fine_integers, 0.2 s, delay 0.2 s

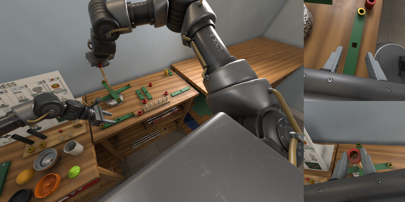R 689 -78 308, 73 15 -67, 20 -98 0, 27. L 513 -6 56, -4 -58 -82, -100 7 0, 52. Camera 115 -42 591, 54 -35 -76, -54 -84 0
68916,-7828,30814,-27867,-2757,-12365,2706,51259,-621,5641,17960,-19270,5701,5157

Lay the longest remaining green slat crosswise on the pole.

68858,-7914,26526,-27847,-2789,-12361,1803,51208,-1171,3309,17961,-19270,5700,5157
